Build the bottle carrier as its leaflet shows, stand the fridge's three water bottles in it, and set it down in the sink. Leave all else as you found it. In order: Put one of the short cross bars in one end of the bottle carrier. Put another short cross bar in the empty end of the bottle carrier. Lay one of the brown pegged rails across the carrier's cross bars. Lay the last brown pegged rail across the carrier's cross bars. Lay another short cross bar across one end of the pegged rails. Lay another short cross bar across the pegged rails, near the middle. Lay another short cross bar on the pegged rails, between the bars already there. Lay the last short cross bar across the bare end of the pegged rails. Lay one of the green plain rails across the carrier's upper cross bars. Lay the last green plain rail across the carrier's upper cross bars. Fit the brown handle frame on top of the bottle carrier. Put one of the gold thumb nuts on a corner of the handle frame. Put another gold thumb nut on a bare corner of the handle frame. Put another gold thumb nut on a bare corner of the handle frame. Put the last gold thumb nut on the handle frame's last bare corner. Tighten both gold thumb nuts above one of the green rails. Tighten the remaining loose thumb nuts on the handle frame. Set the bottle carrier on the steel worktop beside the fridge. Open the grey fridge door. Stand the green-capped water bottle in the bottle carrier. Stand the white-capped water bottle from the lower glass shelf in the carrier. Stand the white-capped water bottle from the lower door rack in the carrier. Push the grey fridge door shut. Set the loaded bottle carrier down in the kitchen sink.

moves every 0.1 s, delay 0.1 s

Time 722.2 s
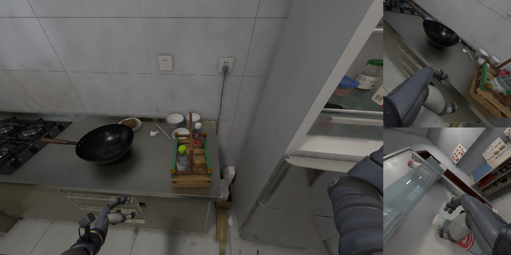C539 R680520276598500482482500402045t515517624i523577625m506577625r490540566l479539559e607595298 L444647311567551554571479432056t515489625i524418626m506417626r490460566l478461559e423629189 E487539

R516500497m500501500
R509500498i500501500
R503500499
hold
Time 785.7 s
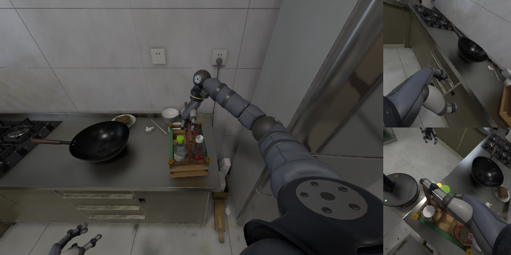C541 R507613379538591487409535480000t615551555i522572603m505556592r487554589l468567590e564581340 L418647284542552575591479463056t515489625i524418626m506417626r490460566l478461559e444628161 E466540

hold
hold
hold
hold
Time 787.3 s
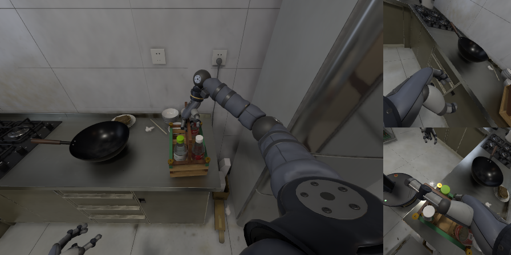C541 R507613379538592487408535480021t622528545i522572603m505556592r487554589l468567590e564581340 L418647284542552575591479463056t515489625i524418626m506417626r490460566l478461559e444628161 E466540

hold
hold
hold
hold
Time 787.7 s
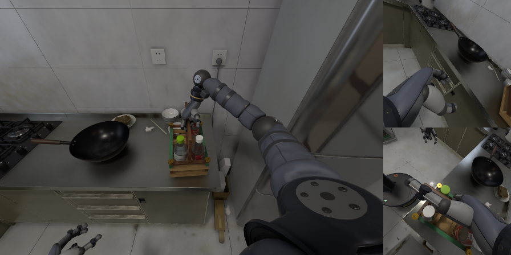C541 R507613379538592487408535480021t622528545i522572603m505556592r487554589l468567590e564581339 L418647284542552575591479463056t515489625i524418626m506417626r490460566l478461559e444628161 E466540

hold
hold
hold
hold
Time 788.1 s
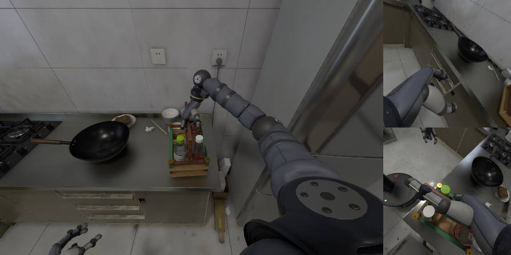C541 R507613379538592487408535480021t622528545i522572603m505556592r487554589l468567590e564581339 L418647284542552575591479463056t515489625i524418626m506417626r490460566l478461559e444628161 E466540

hold
hold
hold
hold
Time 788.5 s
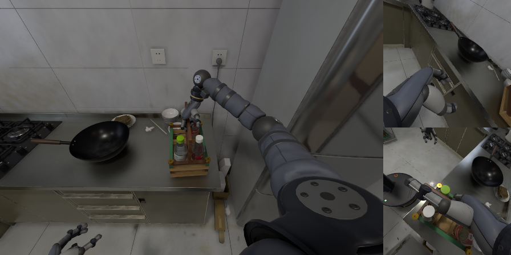C541 R507613379538592487408535480021t622528545i522572603m505556592r487554589l468567590e564581339 L418647284542552575591479463056t515489625i524418626m506417626r490460566l478461559e444628161 E466540

hold
hold
hold
hold
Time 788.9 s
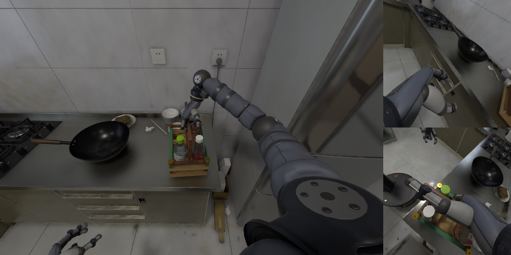C541 R507613379538592487408535480021t622528545i522572603m505556592r487554589l468567590e564581339 L418647284542552575591479463056t515489625i524418626m506417626r490460566l478461559e444628161 E466540

hold
hold
hold
hold
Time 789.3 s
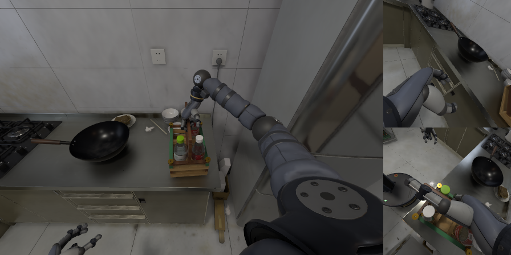C541 R507613379538592487408535480021t622528545i522572603m505556592r487554589l468567590e564581339 L418647284542552575591479463056t515489625i524418626m506417626r490460566l478461559e444628161 E466540

hold
hold
R498484497
R497479495
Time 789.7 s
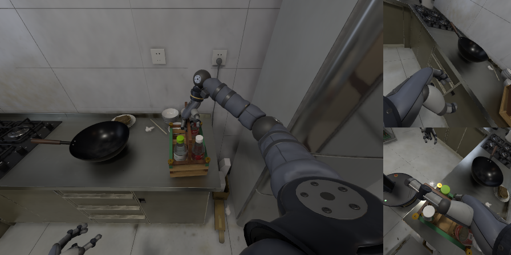C541 R507613379538592487408535480021t622528545i522572603m505556592r487554589l468567590e564581339 L418647284542552575591479463056t515489625i524418626m506417626r490460566l478461559e444628161 E466540

R495477486
R492477475e515493498
R489481463e520492497
R486483455502501504500
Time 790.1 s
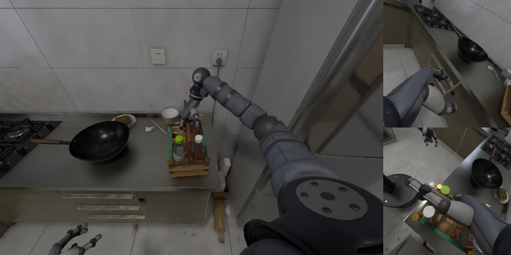C541 R506610374538592487408535481021t622528545i522572603m505556592r487554589l468567590e567580339 L418647284542552575591479463056t515489625i524418626m506417626r490460566l478461559e444628161 E466540

R485485450r500500499
R484485449
R484486449
R485486449502501505500
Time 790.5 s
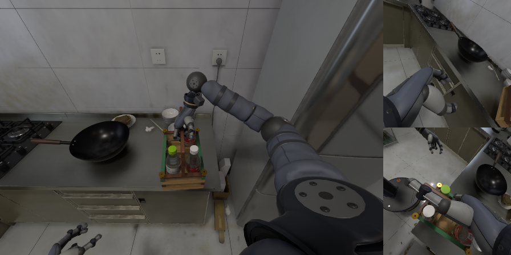C541 R501607355538591487409536481021t622528545i522572603m505556592r487554589l468567591e571580338 L418646284542552575591479463056t515489625i524418626m506417626r490460566l478461559e444628162 E466540

R485486451
R485486453
R487488459
R490489467501501504500
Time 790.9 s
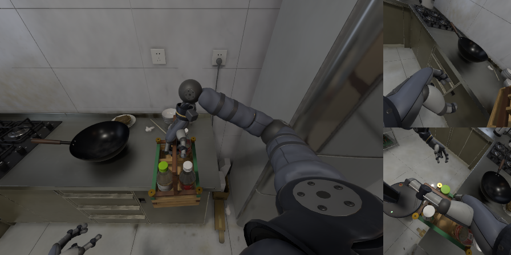C541 R495606336538592487408535482021t622528545i522572603m505556592r487554589l468567590e571583337 L418646284542552575591479463056t515489625i524418626m506417626r490460566l478461559e444628162 E466540

R492489477
R494489486
R497490494
hold
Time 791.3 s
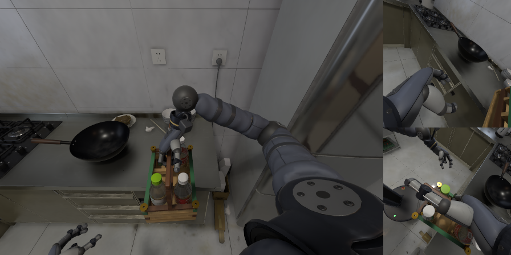C541 R492605325538591486408535482020t622528545i522572602m505555592r487554589l468568591e568584338 L418646284542552575591479463056t515489625i524418626m506417626r490460566l478461559e444628162 E466540

hold
hold
hold
hold
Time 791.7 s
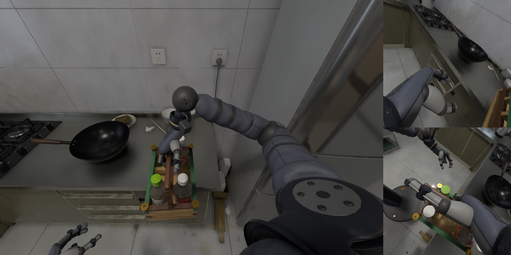C541 R492605325538591486408535483021t622528545i522572603m505556592r487554589l468567590e568584338 L418646284542552575591479463056t515489625i524418626m506417626r490460566l478461559e444628162 E466540

hold
hold
hold
hold
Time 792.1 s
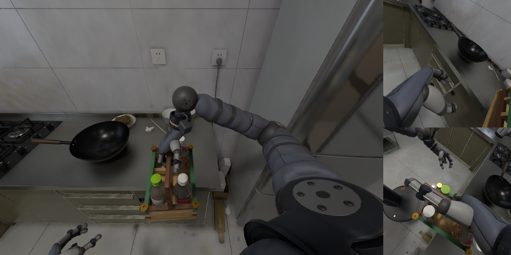C541 R492605325538591486408535482021t622528545i522572603m505556592r487554589l468567590e568584338 L418646284542552575591479463056t515489625i524418626m506417626r490460566l478461559e444628162 E466540

hold
hold
B500500504
B501500516
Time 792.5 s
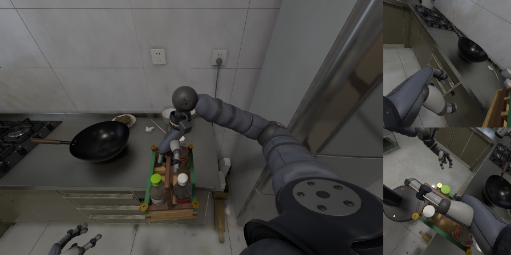C541 R492605325538591486408535482021t622528545i522572603m505556592r487554589l468567590e568584338 L418646284542552575591479463056t515489625i524418626m506417626r490460566l478461559e444628162 E466540

B501500535
R496489498 L499499497 B502500552
R495489497 B502500560
L498500496 B502500559
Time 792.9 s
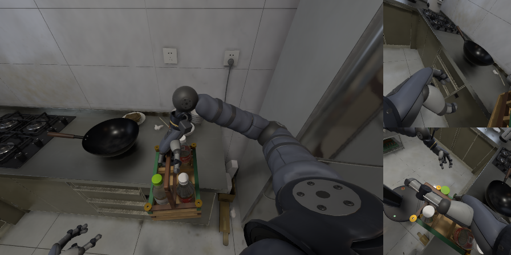C541 R492605325538591486408535483020t622528545i522572602m505556592r487554589l468566590e568584338 L418646284542552575591479463056t515489625i524418626m506417626r490460566l478461559e443628162 E466540

B502500551
B501500536
L502498498 B501500517
R503490499 L503498499
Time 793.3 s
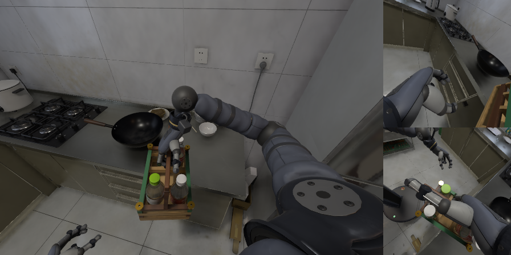C541 R492605325538592486408535482021t622528545i522573603m505556592r487554589l468568591e568584338 L418647284542551575591479463056t515489625i524418626m506417626r490460566l478461559e444628162 E466540

B500500499
B500500502
B500500505
B500500508
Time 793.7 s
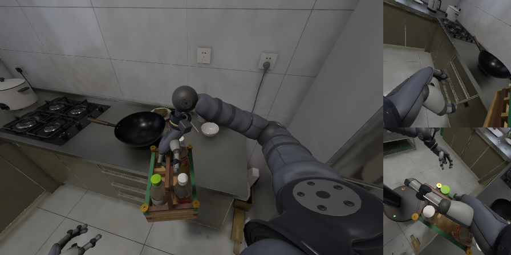C541 R492605325538591486408535482021t622528545i522572603m505556592r487554589l468567590e568584338 L418646284542552575591479463056t515489625i524418626m506417626r490460566l478461559e444628162 E466540

B500500510
B501500512
R496490497 B501500513
B500500514
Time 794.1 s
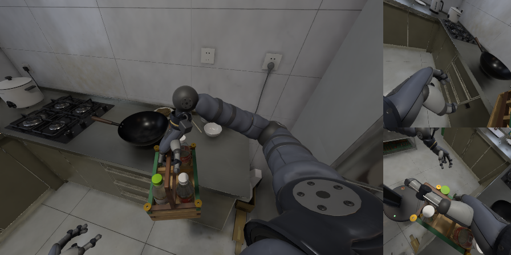C541 R492605325538591486408535483020t622528545i522572602m505555592r487554589l468567590e568584338 L418646284542552575591479463056t515489625i524418626m506417626r490460566l478461559e444628162 E466540

B500500514
B501500514
B501500515
B500500517
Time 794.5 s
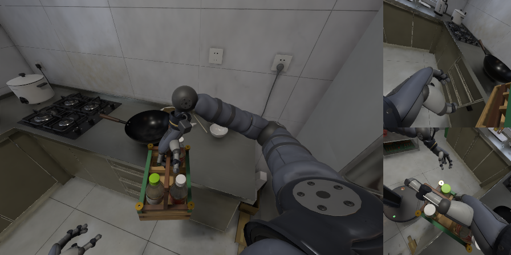C541 R492605325538592486408535482021t622528545i522573603m505556592r487554589l468568591e568584338 L418647284542552575591479463056t515489625i524418626m506417626r490460566l478461559e444628162 E466540

B500500518
B501500518
B501500518
B501500518
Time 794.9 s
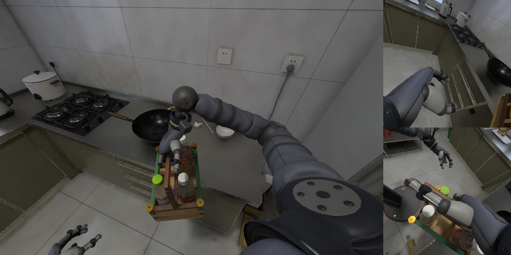C541 R492605325538591486408536483020t622528545i522571602m505555592r487554589l468566590e568584338 L418646284542552575591479463056t515489625i524418626m506417626r490460566l478461559e443628162 E466540

B501500518
B501500518
B500500517
B500500516
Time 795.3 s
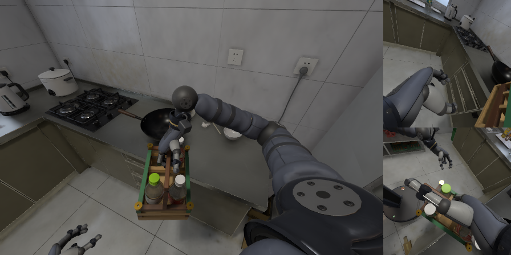C541 R492605325538592486408535482021t622528545i522573603m505556592r487554589l468568591e568584338 L418647284542552575591479463056t515489625i524418626m506417626r490460566l478461559e444628162 E466540

B500500515
B501500515
B501500514
B501500512
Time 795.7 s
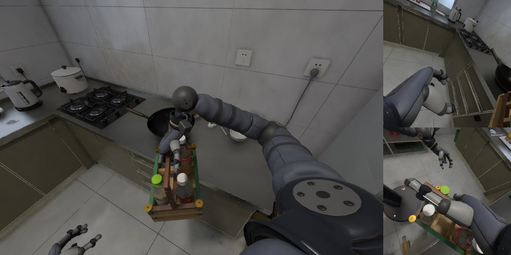C541 R492605325538591486408536483020t622528545i522571602m505555592r487554589l468567590e568584338 L418646284542552575591479463056t515489625i524418626m506417626r490460566l478461559e443628162 E466540

B500500511
B500500509
B500500508
B500500506
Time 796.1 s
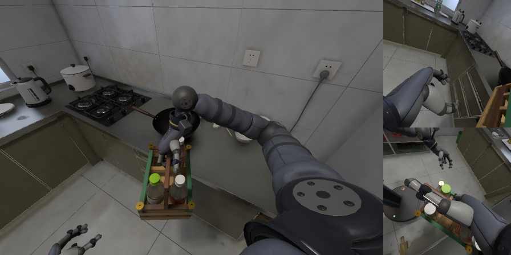C541 R492605325538591486408535482021t622528545i522573603m505556592r487554589l468567590e568584338 L418647284542552575591479463056t515489625i524418626m506417626r490460566l478461559e444628162 E466540

B500500504
B500500502
hold
hold
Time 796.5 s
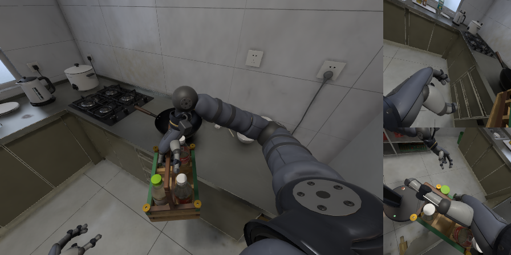C541 R492605325538591486408536482020t622528545i522571602m505555592r487554589l468567590e568584338 L418646284542552575591479463056t515489625i524418626m506417626r490460566l478461559e444628162 E466540

B500500501
B500500502
B500500503
B501500503
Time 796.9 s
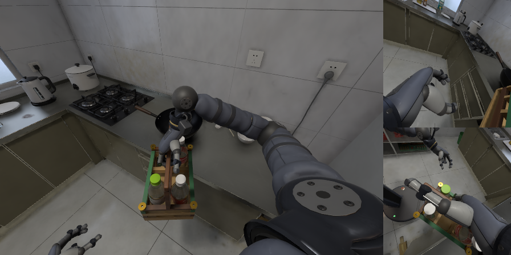C541 R492605325538591486408535483021t622528545i522572603m505556592r487554589l468567590e568584338 L418647284542552575591479463056t515489625i524418626m506417626r490460566l478461559e444628162 E466540

B501500503
B500500504
B500500505
B500500505
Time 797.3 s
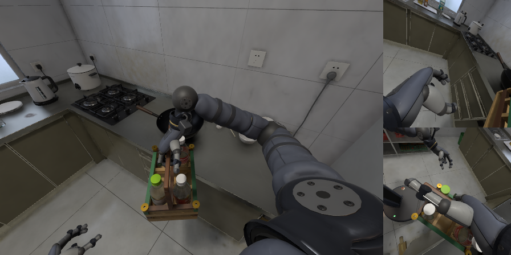C541 R492605325538591486408535482021t622528545i522572603m505556592r487554589l468567590e568584338 L418647284542552575591479463056t515489625i524418626m506417626r490460566l478461559e444628162 E466540

B500500505
B500500506
B500500507
B500500507
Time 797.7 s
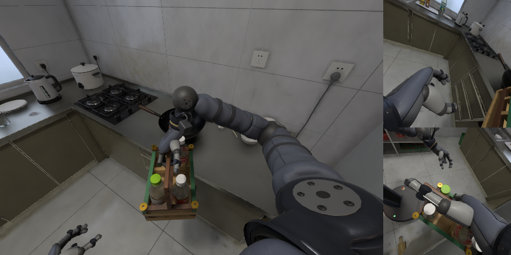C541 R492605325538591486408535483021t622528545i522572603m505555592r487554589l468567590e568584338 L418647284542552575591479463056t515489625i524418626m506417626r490460566l478461559e444628162 E466540

B500500507
B501500508
B501500508
B500500508
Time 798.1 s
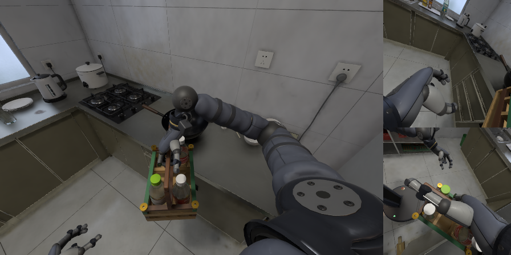C541 R492605325538591486408535482021t622528545i522572603m505556592r487554589l468567590e568584338 L418646284542552575591479463056t515489625i524418626m506417626r490460566l478461559e444628162 E466540

B500500508
B500500509
B501500509
B500500509
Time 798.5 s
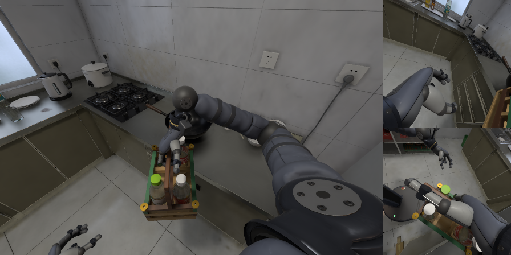C541 R492605325538591486408535483021t622528545i522572603m505555592r487554589l468567590e568584338 L418646284542552575591479463056t515489625i524418626m506417626r490460566l478461559e444628162 E466540

B500500509
B500500510
B501500509
B501500509
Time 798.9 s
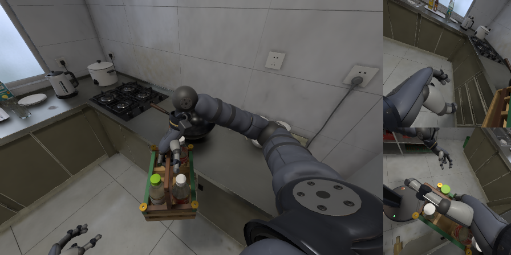C541 R492605325538591486408535482021t622528545i522572603m505556592r487554589l468567590e568584338 L418647284542552575591479463056t515489625i524418626m506417626r490460566l478461559e444628162 E466540

B500500509
B500500509
B500500509
B500500509
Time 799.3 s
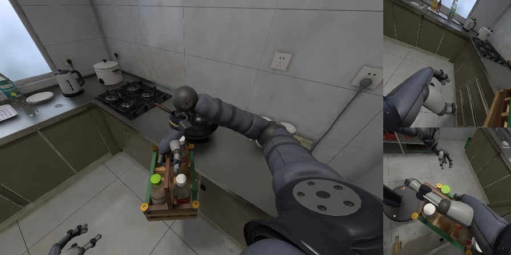C541 R492605325538591486408536483021t622528545i522572603m505556592r487554589l468567590e568584338 L418647284542552575591479463056t515489625i524418626m506417626r490460566l478461559e444628162 E466540

B500500509
B501500508
B501500507
B500500507
